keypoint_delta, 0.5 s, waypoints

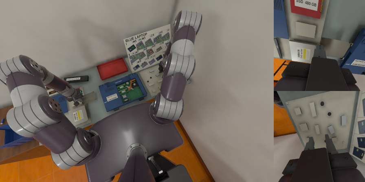R 208 759 485, 0 100 0, -40 0 92, 40. L -421 779 271, 0 100 0, 91 0 41, 1. Base. Camera 862, 0 91 40, 100 0 0

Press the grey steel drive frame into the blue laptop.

R500500500 L694498525497500498506500502 B500500500
